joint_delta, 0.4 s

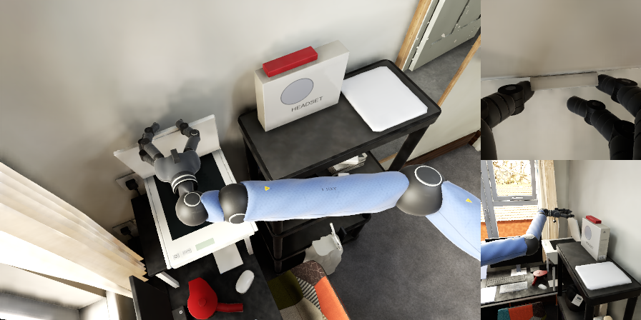R joints 87 -15 -81 63 3 -77 -4, 1019 450 423, 100 2 -9, 0 99 14, 57, tips 0 -44 176, 15 51 178, -15 19 175. Torso joints 867. Camera 436 393 1080, 52 -12 -84, -38 -92 -10

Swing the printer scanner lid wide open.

R500500499500501501501591t500454501i500540500m500561507
